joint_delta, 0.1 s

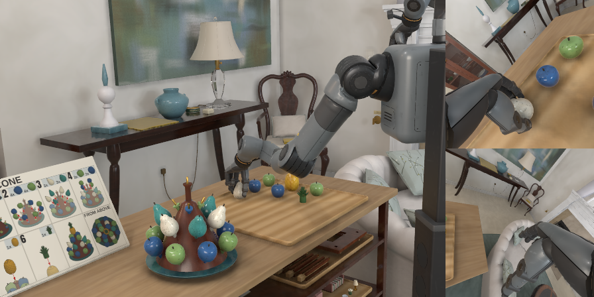R joints 84 56 -43 99 -111 99 -126, 544 -65 505, 0 0 -100, 100 0 0, 96, tips 17 -13 122, 29 106 123, 6 107 125, -18 107 121. L joints 11 31 0 73 13 -52 30, 587 512 34, 0 0 -100, -87 -49 0, 42, tips 17 -13 124, 26 -73 125, 6 -72 125, -13 -40 67. Torso joints 750. Base. Camera -1316 632 645, 97 -3 -23, -4 -100 -4

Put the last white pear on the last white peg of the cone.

L500500500500500500500483t501483498i500505499m500507498r500500498 B500500500
